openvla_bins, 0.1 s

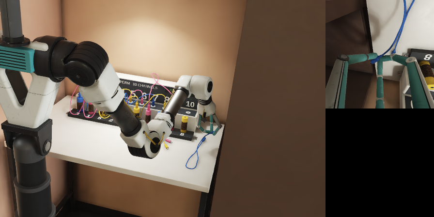R 227 111 1650, 23 71 67, -71 -35 61, 6, tips 0 -13 198, 1 5 195, -8 5 196. Base. Camera 864, 8 -90 -43

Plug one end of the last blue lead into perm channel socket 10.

125 120 117 150 150 152 23 128 131 127 125 126 126 131 126 126 128 128 128
